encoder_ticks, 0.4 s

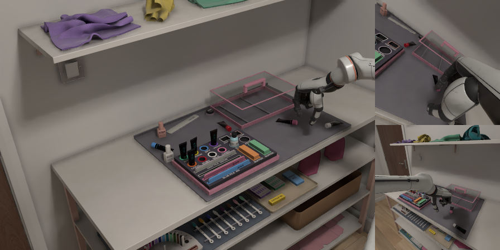R joints 27 -18 125 -11 37 -8, 499 -207 104, 6 -4 -100, 88 -47 7, 26, tips 21 34 177, 21 99 178, 9 62 105, -14 57 94, -30 55 84. Torso joints 297. Base. Camera 153 1184 931, 45 -72 -52, -86 -51 -5
2360,1845,3466,1923,2470,1957,26,21,34,177,21,99,178,9,62,105,-14,57,94,-30,55,84,297,0,0,2048

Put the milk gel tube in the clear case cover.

2587,1897,3436,2186,2523,1516,26,21,33,177,21,99,178,9,61,105,-14,57,94,-30,55,84,297,0,0,2048
